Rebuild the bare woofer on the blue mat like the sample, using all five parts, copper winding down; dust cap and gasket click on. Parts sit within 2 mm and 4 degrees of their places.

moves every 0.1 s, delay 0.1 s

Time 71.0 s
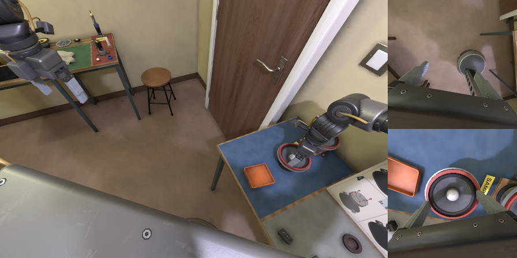C554 R613664328500600500565500576110e634568278 L410581335500600500596500472110e371496288

R500507500
R500508500
R500508500
R500509500
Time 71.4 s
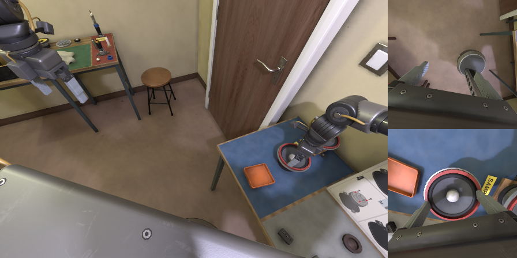C554 R613666329499600500565500576110e634570278 L410581335500600500596500472110e371496288

R500512500
R500513500
R500513500
hold
hold
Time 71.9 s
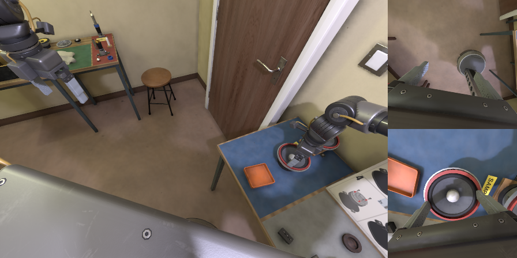C554 R613666329500600500565500576110e634570279 L410581335500600500596500472110e371496289

hold
R500496499
R498480496
R494466486
R489462473e517470485
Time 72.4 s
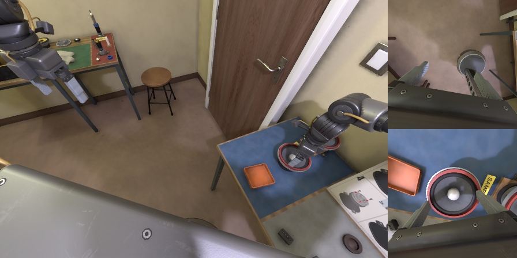C554 R612661327500600500565500576110e634568277 L410581334500600500596500472110e370496287

R486464467e515467486
R486468469e511467488 Le499499500
R489475476e508475491 Le500500500
R493484483e504481494 Le501501500
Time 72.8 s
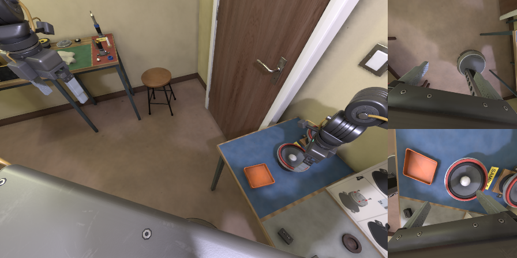C554 R607648316500600501565499576110e641557272 L410581335500600500596500472110e371496289

R497491492e502486498
R499495497e500490500
Re498494502
R499500499
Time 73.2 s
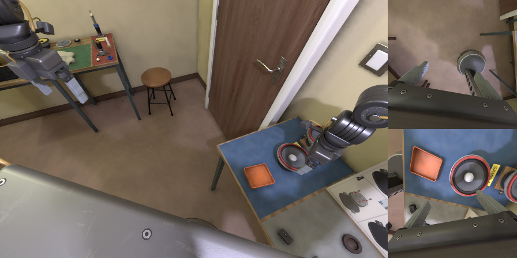C554 R606644313500600501565500576110e642550270 L410581335500600500596500472110e371496288

hold
hold
hold
hold
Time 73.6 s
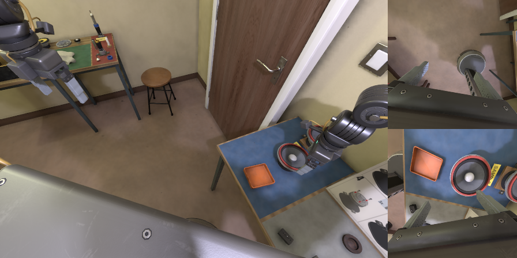C554 R606644312500600500565500576110e642550271 L410581335500600500596500472110e371496288

hold
hold
hold
hold
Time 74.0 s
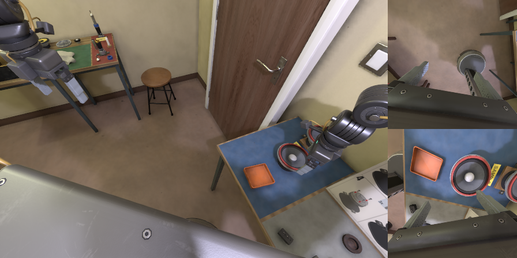C554 R606644312500600500565500576110e642550271 L410581335500600500596500472110e371496288

hold
hold
hold
hold
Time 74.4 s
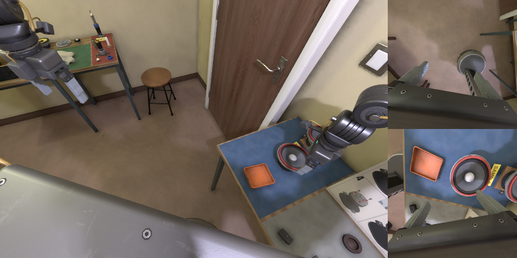C554 R606644312500600500565500576110e641550271 L410581335500600500596500472110e371496288

done
